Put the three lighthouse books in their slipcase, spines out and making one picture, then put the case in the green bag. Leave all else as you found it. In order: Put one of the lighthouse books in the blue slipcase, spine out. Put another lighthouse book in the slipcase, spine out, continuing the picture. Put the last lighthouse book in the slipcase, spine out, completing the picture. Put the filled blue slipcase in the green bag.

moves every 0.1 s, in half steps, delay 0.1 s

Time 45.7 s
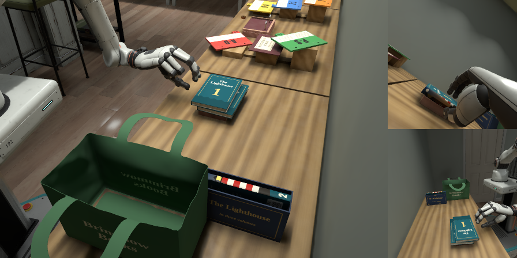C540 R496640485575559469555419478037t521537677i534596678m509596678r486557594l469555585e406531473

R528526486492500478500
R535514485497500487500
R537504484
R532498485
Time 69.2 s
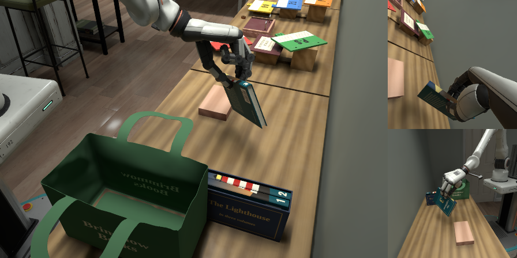C540 R525606428536589471589477539011t521554675i533585678m510586678r486562579l469559572e397488415

R509466426496480520500
R506470428496480520500
R505470421497476521500
R507472417499474520500
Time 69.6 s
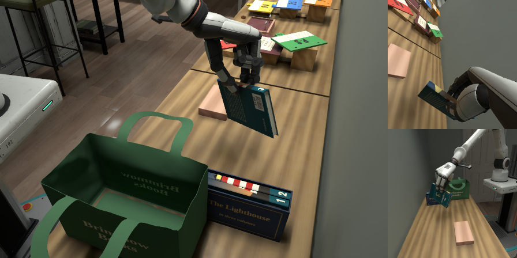C540 R527600412525593473584493553011t521554675i533585678m510586678r486562579l469559572e396487407

R507474417499472520500
R504476419499470520500t504527489m498481490
R503478421499470520500
R501480422499468517500
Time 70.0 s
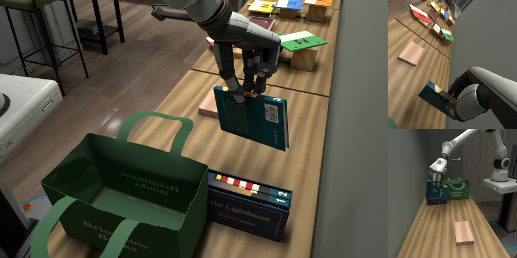C540 R528595394516596476570506571011t521553675i533585678m509585678r486562579l469559572e402490400

R501484422499468517500
R500486421499468517500
R498490419500468516500
R498496428499472514500
